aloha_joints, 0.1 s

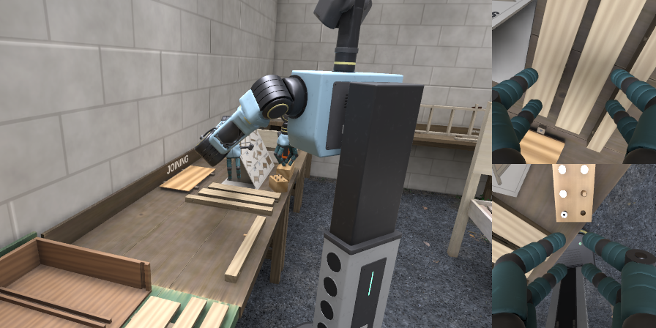R joints 37 22 -42 94 41 -107 142, 478 -135 936, 0 0 -100, -16 -99 0, 15, tips 19 -16 131, 19 16 131, -19 16 131, -19 -15 131. L joints 42 23 -49 84 48 -90 15, 518 107 908, 7 -15 -99, -89 44 -13, 70, tips 19 43 131, 19 -43 131, -19 -43 131, -19 43 131. Torso joints 795. Base. Camera -664 729 1376, 82 -47 -31, -49 -87 4
[0.725, 0.402, -0.848, 1.474, 0.835, -1.567, 0.254, 0.63, 0.019, 0.043, 0.131, 0.019, -0.043, 0.131, -0.019, -0.043, 0.131, -0.019, 0.043, 0.131, 0.649, 0.391, -0.736, 1.644, 0.724, -1.870, 2.481, 0.14, 0.019, -0.016, 0.131, 0.019, 0.016, 0.131, -0.019, 0.016, 0.131, -0.019, -0.015, 0.131, 0.795, 0.000, 0.000, 0.000]

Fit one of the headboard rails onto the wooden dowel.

[0.783, 0.379, -0.970, 1.321, 0.822, -1.572, -0.056, 0.63, 0.019, 0.043, 0.131, 0.019, -0.043, 0.131, -0.019, -0.043, 0.131, -0.019, 0.043, 0.132, 0.649, 0.391, -0.736, 1.643, 0.724, -1.870, 2.481, 0.14, 0.019, -0.015, 0.131, 0.019, 0.016, 0.131, -0.019, 0.016, 0.131, -0.019, -0.015, 0.131, 0.795, 0.000, 0.000, 0.000]
